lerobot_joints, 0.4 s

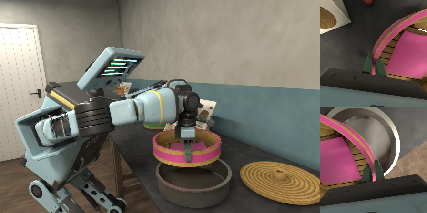R joints 140 27 -102 77 -74 90 38, 599 -166 949, 0 0 -100, 18 -98 0, 10. L joints 140 25 -97 88 -74 91 73, 548 109 950, 0 0 -100, 19 -98 0, 10. Torso joints 324. Base. Camera 688 -830 1267, -26 95 -18, 96 26 -6
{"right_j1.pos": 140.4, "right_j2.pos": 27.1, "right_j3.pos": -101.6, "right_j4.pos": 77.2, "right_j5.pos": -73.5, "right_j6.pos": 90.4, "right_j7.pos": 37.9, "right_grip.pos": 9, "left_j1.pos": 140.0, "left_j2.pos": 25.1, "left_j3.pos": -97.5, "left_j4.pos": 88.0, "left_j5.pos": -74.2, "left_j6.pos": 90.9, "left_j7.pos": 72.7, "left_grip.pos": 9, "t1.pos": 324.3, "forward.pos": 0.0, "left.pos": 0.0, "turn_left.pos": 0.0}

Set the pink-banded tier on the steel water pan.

{"right_j1.pos": 139.1, "right_j2.pos": 31.4, "right_j3.pos": -102.2, "right_j4.pos": 70.6, "right_j5.pos": -75.4, "right_j6.pos": 91.6, "right_j7.pos": 27.7, "right_grip.pos": 0, "left_j1.pos": 138.0, "left_j2.pos": 12.1, "left_j3.pos": -97.2, "left_j4.pos": 73.5, "left_j5.pos": -74.4, "left_j6.pos": 90.8, "left_j7.pos": 70.1, "left_grip.pos": 0, "t1.pos": 324.2, "forward.pos": -0.2, "left.pos": 0.1, "turn_left.pos": 0.0}
